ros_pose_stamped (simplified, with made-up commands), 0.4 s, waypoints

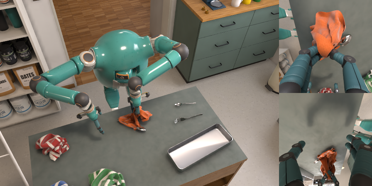R 454 -250 943, -1 26 -97, -100 3 2, 110, tips 0 -64 146, 12 63 147, -12 62 147. L 455 -40 960, -1 0 -100, 100 0 -1, 0, tips 0 8 144, 12 -2 145, -12 -2 146. Base. Camera 1274 -280 2101, -62 20 -76, 32 95 -1
right_pose: {position: {x: 0.4543, y: -0.2503, z: 0.9431}, orientation: {x: -0.689, y: 0.713, z: 0.098, w: 0.088}}
right_gripper: {position: 0.1099}
right_thumb: {thumb_x: 0.0000, thumb_y: -0.0644, thumb_z: 0.1457}
right_index: {index_x: 0.0115, index_y: 0.0628, index_z: 0.1470}
right_middle: {middle_x: -0.0115, middle_y: 0.0624, middle_z: 0.1466}
left_pose: {position: {x: 0.4554, y: -0.0404, z: 0.9599}, orientation: {x: -0.706, y: -0.708, z: 0.005, w: 0.004}}
left_gripper: {position: 0.0000}
left_thumb: {thumb_x: 0.0000, thumb_y: 0.0080, thumb_z: 0.1440}
left_index: {index_x: 0.0115, index_y: -0.0022, index_z: 0.1454}
left_middle: {middle_x: -0.0115, middle_y: -0.0021, middle_z: 0.1462}
base: {forward: 0.0000, left: 0.0000, turn_left: 0.000}

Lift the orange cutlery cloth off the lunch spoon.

right_pose: {position: {x: 0.4536, y: -0.2501, z: 0.9431}, orientation: {x: -0.689, y: 0.713, z: 0.098, w: 0.088}}
right_gripper: {position: 0.1105}
right_thumb: {thumb_x: 0.0000, thumb_y: -0.0647, thumb_z: 0.1460}
right_index: {index_x: 0.0115, index_y: 0.0632, index_z: 0.1469}
right_middle: {middle_x: -0.0115, middle_y: 0.0625, middle_z: 0.1466}
left_pose: {position: {x: 0.4550, y: -0.0415, z: 0.9650}, orientation: {x: -0.706, y: -0.708, z: 0.005, w: 0.002}}
left_thumb: {thumb_x: 0.0000, thumb_y: -0.0210, thumb_z: 0.1245}
left_index: {index_x: 0.0115, index_y: 0.0210, index_z: 0.1307}
left_middle: {middle_x: -0.0115, middle_y: 0.0227, middle_z: 0.1304}
base: {forward: 0.0000, left: -0.0001, turn_left: 0.000}
